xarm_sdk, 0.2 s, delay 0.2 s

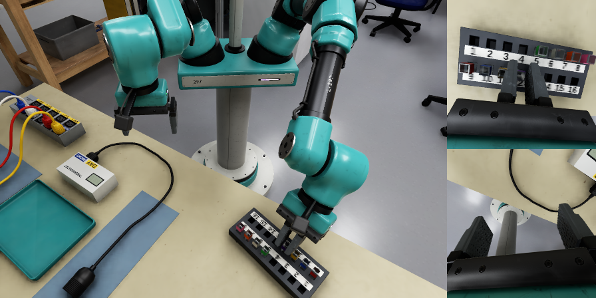R 636 -256 993, 0 0 -100, 0 -100 0, 94. L 865 24 860, 36 -43 -83, -77 -64 0, 15. Camera 1111 -128 1412, -68 5 -73, 7 100 1
right.set_servo_cartesian([635.7, -256.3, 992.6, -180.0, 0.0, 0.0])
right.set_gripper_position(850)
left.set_servo_cartesian([864.6, 23.6, 860.3, -179.7, -34.3, -50.4])
left.set_gripper_position(134)

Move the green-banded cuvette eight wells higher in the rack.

right.set_servo_cartesian([635.7, -256.2, 992.6, -180.0, 0.0, 0.0])
left.set_servo_cartesian([868.4, 15.7, 876.2, -180.5, -34.6, -50.0])
